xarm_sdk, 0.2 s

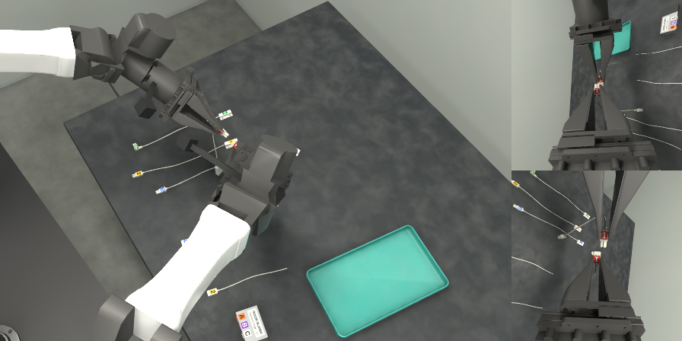R 481 -34 258, 51 57 -64, 78 0 62, 10. L 461 5 290, 43 -74 -51, -75 2 -66, 10. Camera 151 -434 1063, 35 37 -86, 77 -64 4
right.set_servo_cartesian([480.8, -33.8, 257.6, 135.9, -26.5, 113.3])
right.set_gripper_position(114)
left.set_servo_cartesian([461.3, 5.4, 290.1, -128.1, -33.4, -126.4])
left.set_gripper_position(111)

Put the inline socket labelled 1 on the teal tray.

right.set_servo_cartesian([478.7, -29.5, 265.3, 134.0, -28.2, 116.4])
right.set_gripper_position(0)
left.set_servo_cartesian([463.4, 8.8, 284.6, -129.9, -32.8, -123.9])
left.set_gripper_position(0)
